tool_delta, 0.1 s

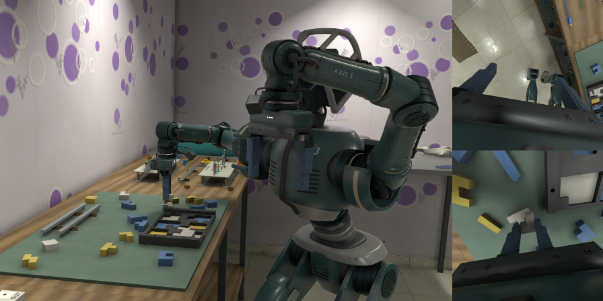R -184 425 1629, 0 100 0, -4 0 -100, 27. L 97 193 878, 0 100 0, -66 0 75, 110. Base. Camera 499, 1 17 99, 100 -3 0

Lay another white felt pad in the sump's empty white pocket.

R511534499500500460498 L500500500 B500500500
